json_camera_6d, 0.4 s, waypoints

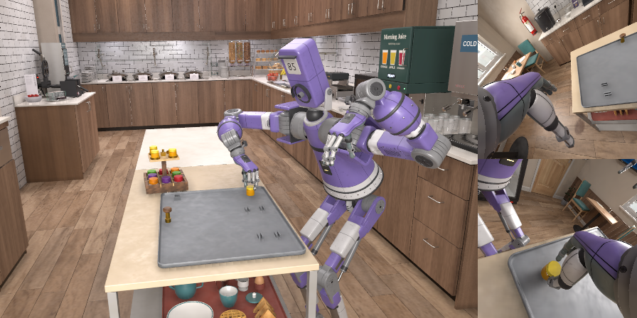R 49 115 1771, 2 96 27, 67 19 -71, 24, tips 15 20 124, 15 74 126, 6 44 74, -10 40 66. L 304 -4 1239, 2 96 27, 83 -16 53, 96, tips 15 12 123, 21 -106 124, 4 -106 125, -13 -107 122. Base. Camera 632, -2 -96 -27
{"right": {"position": [0.049, 0.115, 1.771], "rotation": [0.738, -0.190, 0.647, 0.674, 0.186, -0.714], "gripper": 0.024, "thumb": [0.015, 0.020, 0.124], "index": [0.015, 0.074, 0.126], "middle": [0.006, 0.044, 0.074], "ring": [-0.010, 0.040, 0.066]}, "left": {"position": [0.304, -0.004, 1.239], "rotation": [-0.556, -0.214, 0.803, 0.831, -0.162, 0.533], "gripper": 0.096, "thumb": [0.015, 0.012, 0.123], "index": [0.021, -0.106, 0.124], "middle": [0.004, -0.106, 0.125], "ring": [-0.013, -0.107, 0.122]}, "base": [0.000, 0.000, 0.000]}

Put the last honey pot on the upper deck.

{"right": {"position": [0.049, 0.119, 1.772], "rotation": [0.738, -0.190, 0.648, 0.675, 0.186, -0.714], "gripper": 0.015, "thumb": [0.015, 0.025, 0.124], "index": [0.015, 0.066, 0.126], "middle": [0.006, 0.043, 0.074], "ring": [-0.010, 0.040, 0.066]}, "left": {"position": [0.304, -0.004, 1.239], "rotation": [-0.557, -0.214, 0.803, 0.831, -0.162, 0.533], "gripper": 0.096, "thumb": [0.015, 0.012, 0.123], "index": [0.021, -0.106, 0.124], "middle": [0.004, -0.106, 0.125], "ring": [-0.013, -0.107, 0.122]}, "base": [0.000, 0.000, 0.000]}
